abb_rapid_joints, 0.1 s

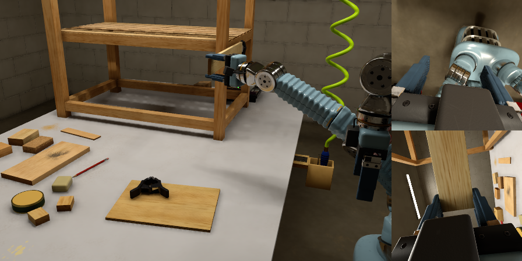R joints -59 62 -106 56 37 25 103, 732 -165 374, 93 -36 0, 0 1 -100, 54. L joints -11 -13 13 85 -17 115 18, 280 249 251, 0 0 -100, 0 -100 0, 94. Torso joints 247. Camera 392 988 623, 30 -88 -37, -95 -32 1
T_ROB_R: MoveAbsJ [-58.9,62.1,-106.2,56.5,37.3,24.5,103.3], vmax, fine, tool0;
T_ROB_R: g_MoveTo 53.7;
T_ROB_L: MoveAbsJ [-11.3,-13.0,13.2,84.7,-17.0,115.4,17.6], vmax, fine, tool0;
T_ROB_L: g_MoveTo 94.0;
Set_torso [246.6];

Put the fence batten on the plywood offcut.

T_ROB_R: MoveAbsJ [-64.0,66.9,-110.2,60.7,38.6,25.9,105.7], vmax, fine, tool0;
T_ROB_R: g_MoveTo 44.0;
T_ROB_L: MoveAbsJ [-11.3,-12.9,13.3,84.4,-17.0,115.6,17.6], vmax, fine, tool0;
Set_torso [245.4];
